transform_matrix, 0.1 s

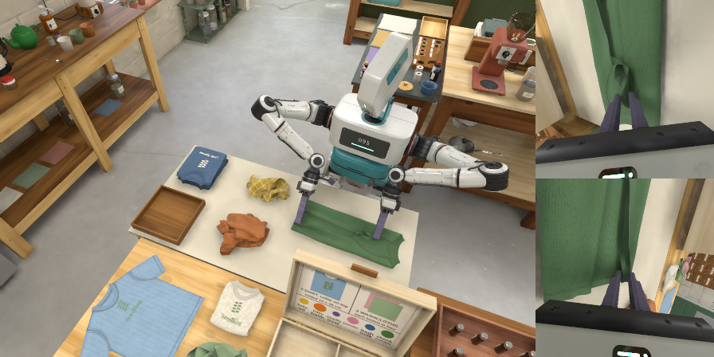R 495 -121 831, 70 8 -71, 70 7 71, 18. L 412 186 839, 57 6 -82, -82 -9 -57, 18. Base. Camera 1236 134 2018, -57 -31 -76, -48 88 0
right matrix: -0.106 0.702 0.704 0.495 0.994 0.073 0.077 -0.121 0.003 0.709 -0.706 0.831; gripper: 0.018
left matrix: 0.108 -0.816 0.568 0.412 -0.994 -0.088 0.063 0.186 -0.001 -0.571 -0.821 0.839; gripper: 0.018
base: 0.000 0.000 0.000

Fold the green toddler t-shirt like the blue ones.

right matrix: -0.106 0.711 0.695 0.494 0.994 0.075 0.076 -0.121 0.002 0.699 -0.715 0.831
left matrix: 0.108 -0.824 0.557 0.411 -0.994 -0.089 0.061 0.186 0.000 -0.560 -0.829 0.838
